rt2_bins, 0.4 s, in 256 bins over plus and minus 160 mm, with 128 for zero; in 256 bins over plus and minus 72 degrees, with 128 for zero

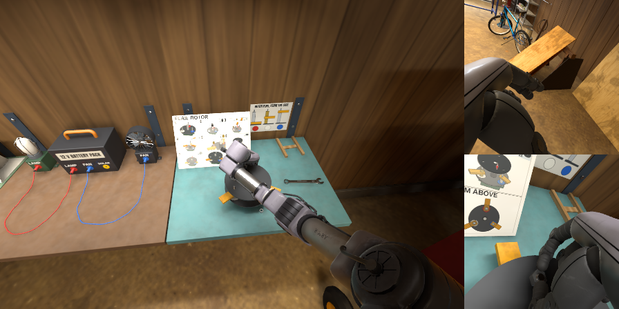R 484 -653 126, 1 1 -100, -9 -100 -1, 5, tips 15 31 108, 22 58 109, 5 45 63, -12 43 56, -28 40 51. L 538 460 522, 71 41 -57, 50 -87 0, 96, tips 15 12 123, 26 -105 124, 5 -106 125, -16 -106 122, -40 -102 103. Base. Head -58 45. Camera 203 -69 854, 37 -60 -71, -85 -53 0

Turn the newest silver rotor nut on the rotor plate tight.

0 128 129 128 128 129 99 240 128 121 130 128 134 131 128 127 129 128 126 129 128 127 129 128 128 128 128 128 128 0 128 128 128 128 128 128 128 128 128 128 128 128 128 128 128 128 128 128 128 128
